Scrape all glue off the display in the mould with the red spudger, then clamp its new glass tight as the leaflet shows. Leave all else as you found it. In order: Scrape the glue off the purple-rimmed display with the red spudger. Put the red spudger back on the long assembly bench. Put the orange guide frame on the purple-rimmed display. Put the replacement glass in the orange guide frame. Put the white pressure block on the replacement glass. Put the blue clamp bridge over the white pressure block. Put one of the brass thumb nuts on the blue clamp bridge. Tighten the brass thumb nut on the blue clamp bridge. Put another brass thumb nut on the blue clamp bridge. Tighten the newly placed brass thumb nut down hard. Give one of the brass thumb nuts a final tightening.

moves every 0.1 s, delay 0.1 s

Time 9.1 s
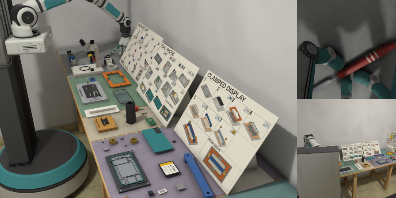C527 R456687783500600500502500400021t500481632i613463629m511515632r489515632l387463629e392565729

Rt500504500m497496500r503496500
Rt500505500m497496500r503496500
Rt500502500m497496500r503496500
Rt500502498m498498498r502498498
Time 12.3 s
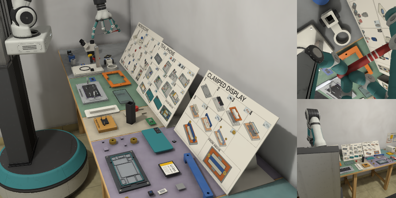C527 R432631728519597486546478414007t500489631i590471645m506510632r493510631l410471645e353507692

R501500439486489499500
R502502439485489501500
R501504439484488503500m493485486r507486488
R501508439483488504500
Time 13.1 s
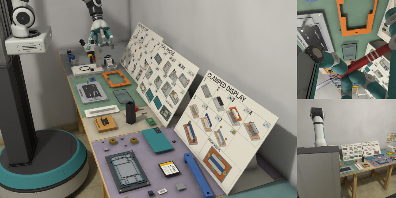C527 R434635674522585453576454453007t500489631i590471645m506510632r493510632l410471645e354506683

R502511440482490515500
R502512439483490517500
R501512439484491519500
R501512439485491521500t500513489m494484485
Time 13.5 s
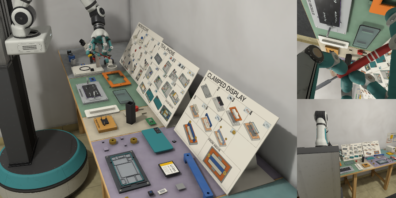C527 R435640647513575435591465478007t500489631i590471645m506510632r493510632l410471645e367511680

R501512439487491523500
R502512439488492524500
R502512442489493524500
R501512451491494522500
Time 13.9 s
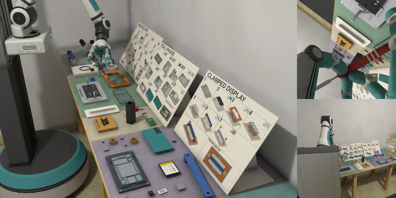C527 R435645620499563422600496495007t500489631i590471645m506509632r494509631l410471645e381520671

R500513462493495518500
R500517476496497511500
R500520489498499504500
R500521496499500501500
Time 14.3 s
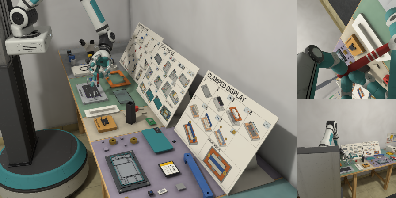C527 R435652603489553416597522501007t500489631i590471645m506509632r494509631l410471645e392530664

R499520499
R500511500
hold
R499500500
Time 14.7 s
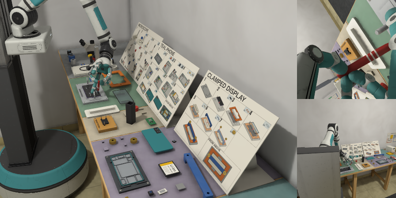C527 R436659602488552416597523501007t500489631i590471645m506509632r494509631l410471645e397536663

hold
hold
hold
R499503499501500500500
R499507500
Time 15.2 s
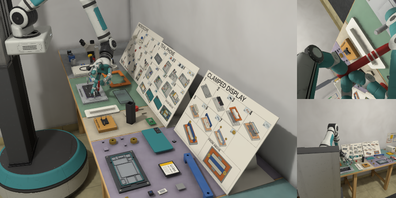C527 R436660602488552416597523501007t500489631i590471645m506509632r494509631l410471645e397536663

R497506506
R495503513t500513490m494484484
R491502520
R489501525
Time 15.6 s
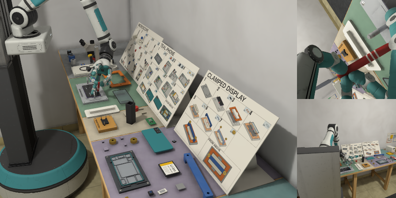C527 R435662605488553416597523501006t500489631i590471645m506509632r494509631l410471645e398537664

R489500527
R489500527
R488501527
R487501527500500500500
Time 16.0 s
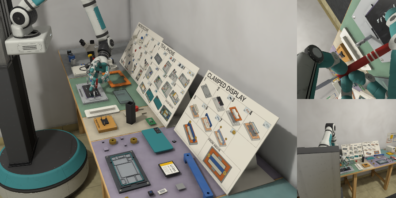C527 R431662616488553416597523501006t500489631i590471645m506509632r494509631l410471645e397535670

R487500526
R488500526
R487501526
R488500524t500513491r506486488
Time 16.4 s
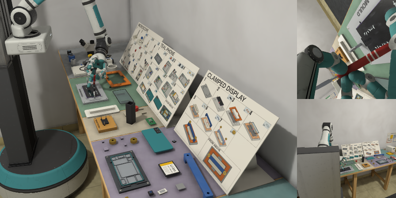C527 R426662627489553416597523501006t500489631i590471645m506509632r494509631l410471645e396534678

R491495518
R494491512
R497492505
hold
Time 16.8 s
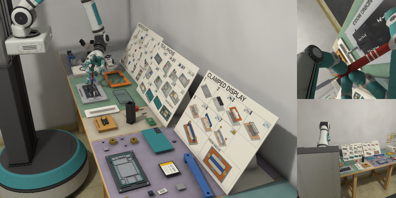C527 R422660636489553416597523501006t500488631i590471645m507509632r494509631l410471645e393532683

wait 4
R499500499
hold
hold
hold
R504500487
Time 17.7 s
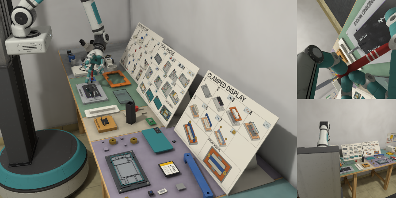C527 R422659636488553416597523501006t500488631i590471645m507509632r494509631l410471645e393531683

R510500473
R515501460
R519501452499500499500
R520501448
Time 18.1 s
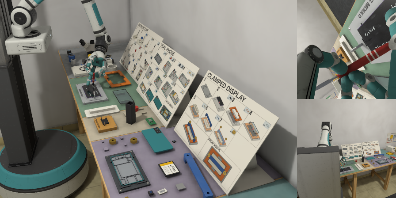C527 R426660625488553416597523501006t500488631i590471645m507509632r494509631l410471645e395533676

R519501450m494483484r505485488
R515501462
R510501476499500499500
R503503491
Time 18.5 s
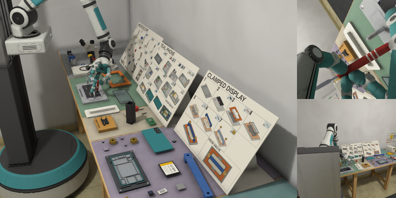C527 R435661605488553416597523501006t500488631i590471645m507509632r494509631l410471645e397537664

R498504503
R493503515
R490501524
R488501528
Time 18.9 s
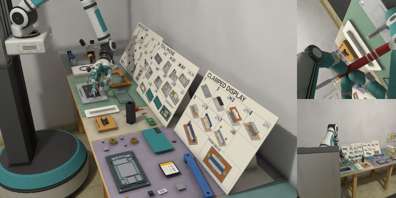C527 R435662605488552415598522500006t500488631i590471645m506509632r493509632l410471645e398538664

R489500528
R488501528
R488501528
R488501527500500500500
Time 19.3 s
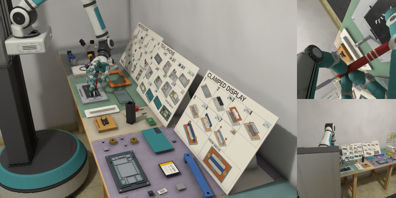C527 R430662617489552415598522501006t500488631i590471645m507509632r494509632l410471645e397536672

R487501527
R487501527
R487500526
R490497519
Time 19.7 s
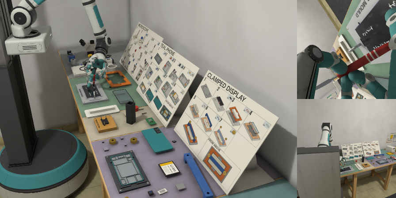C527 R425662629489552415598522501006t500488631i590471645m507509632r494509632l410471645e396534679

R494494509
R502495492
R510497475
R515500460
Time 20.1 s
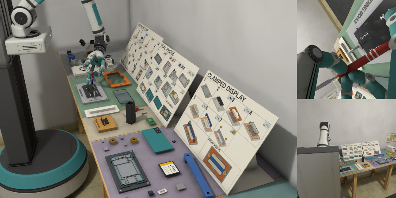C527 R423660632489552415598522501006t500488631i590471645m507509632r494509632l410471645e394533681

R518500451
R520500449
R518500452t500513491m494484483r504485487
R513501465
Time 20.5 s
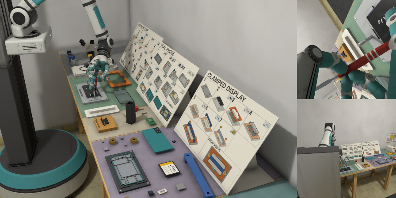C527 R432661613488552415597523500006t500488631i590471645m507509632r494509632l410471645e397535669

R508501479
R502502494
R497504506
R493503517
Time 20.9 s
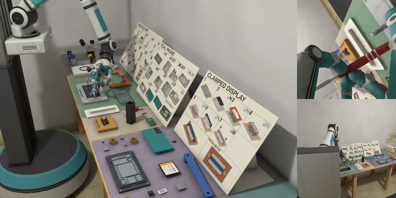C527 R436662602488552415597522500006t500488631i590471645m507509632r494509632l410471645e398538663

R489502525
R488501529
R488501529
R488501528
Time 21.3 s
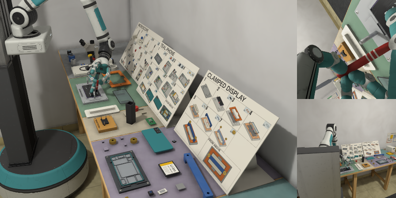C527 R432662611489552415597522501006t500488631i590471645m507509632r494509632l410471645e398536668

R487501528
R487501528
R486501528
R487501527
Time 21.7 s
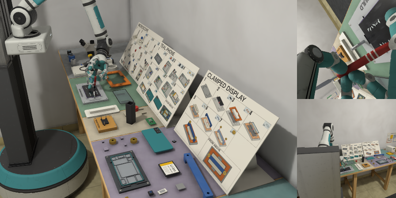C527 R427662624489552415598522501006t500488631i590471645m507509632r494509632l410471645e396535676

R488501526
R490496520
R493492513
R496494506
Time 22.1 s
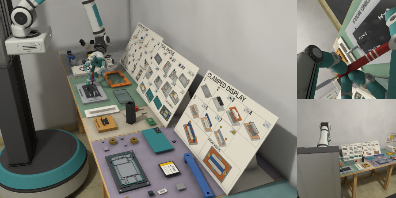C527 R423661634489552415598522501006t500488631i590471645m507509632r494509631l410471645e394533683

hold
hold
hold
R504499487t500512492r503484487
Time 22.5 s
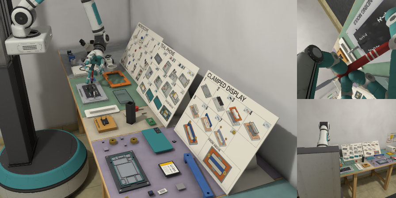C527 R422660636489552415597522501006t500488631i590471645m507509632r494509631l410471645e393532684

R510500473
R515501460
R519500452500500499500
R520500448
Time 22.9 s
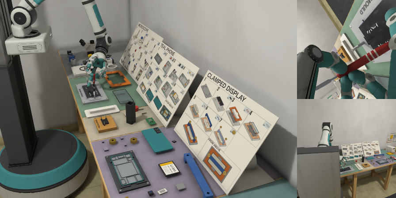C527 R427660623488552415598522500006t500488631i590471645m507509632r494509631l410471645e395533677

R518500450
R514501462
R510502476499500499500
R504503491
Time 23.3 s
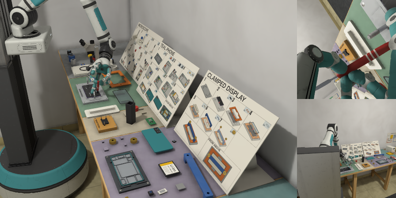C527 R435661604488552415598522500006t500488631i590471645m507509632r494509631l410471645e397537664

R498503503
R493503515
R490502524
R488502529
